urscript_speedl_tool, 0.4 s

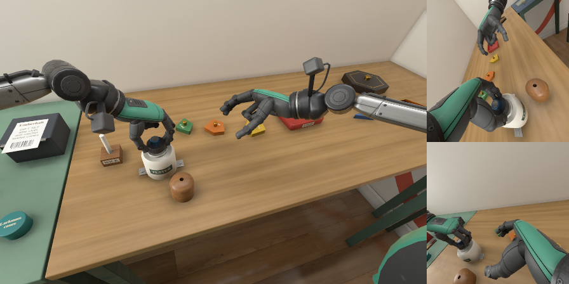R 61 311 367, -78 57 -25, -30 1 95, 78, tips 15 0 124, 24 93 126, 7 93 125, -10 40 66, -22 39 59. L -127 360 330, 1 100 0, -81 1 -58, 38, tips 15 -21 124, 23 -73 125, 7 -74 125, -9 -41 58, -21 -40 53. Base. Head -17 39. Camera 1283, 3 73 69, 100 -4 0

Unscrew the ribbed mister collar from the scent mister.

speedl(in_tool([0.000, 0.000, 0.000, 0.00, 0.00, 0.00]), a=5) # right
rq_move(48) # right
set_thumb([0.000, 0.000, 0.000]) # right
set_index([0.000, 0.000, 0.000]) # right
set_middle([0.000, 0.000, 0.000]) # right
set_ring([0.000, 0.000, 0.000]) # right
set_little([0.000, 0.000, 0.000]) # right
speedl(in_tool([0.003, -0.003, -0.001, 0.00, 0.01, -1.63]), a=5) # left
rq_move(194) # left
set_thumb([0.000, -0.003, -0.002]) # left
set_index([0.000, 0.000, 0.000]) # left
set_middle([0.000, 0.000, 0.000]) # left
set_ring([-0.002, -0.002, -0.004]) # left
set_little([-0.001, -0.002, -0.004]) # left
set_base([0.000, 0.000, 0.000])
set_head([0.00, 0.00])
